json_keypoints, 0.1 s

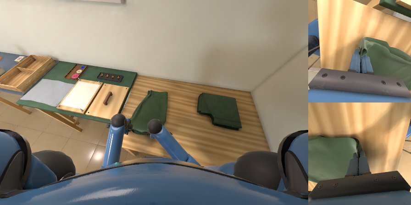R 322 -7 877, 14 -2 -99, -98 13 -14, 6. L 352 182 877, 13 -1 -99, 98 -13 13, 7. Base. Head 0 57. Camera 100 0 1624, 54 0 -84, 0 -100 0
{"right": {"points": [306.0, -5.0, 995.5, 335.3, -9.1, 878.4, 309.3, -5.6, 874.8]}, "left": {"points": [335.9, 183.5, 995.7, 365.3, 180.3, 878.6, 338.7, 183.9, 875.0]}, "base": [0.0, 0.0, 0.000], "head": [0.002, 1.001]}

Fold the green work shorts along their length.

{"right": {"points": [315.7, -7.0, 1004.7, 347.4, -11.0, 888.4, 322.8, -7.6, 884.3]}, "left": {"points": [345.6, 182.7, 1006.0, 376.5, 178.7, 889.5, 353.0, 181.9, 885.6]}, "base": [0.0, -0.1, 0.000]}
